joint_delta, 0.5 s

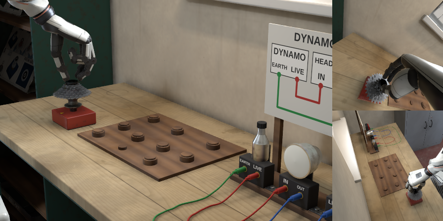R joints -45 -8 113 -49 62 44, 471 298 159, -2 0 -100, 100 -3 -2, 19, tips 21 46 177, 33 86 178, 9 87 178, -14 57 94, -30 55 85. Torso joints 361. Camera 16 -1311 581, 41 86 -31, 90 -44 -1

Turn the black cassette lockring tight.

R523484516565435408489t501506499i500496499m500497499r500500499l500500499
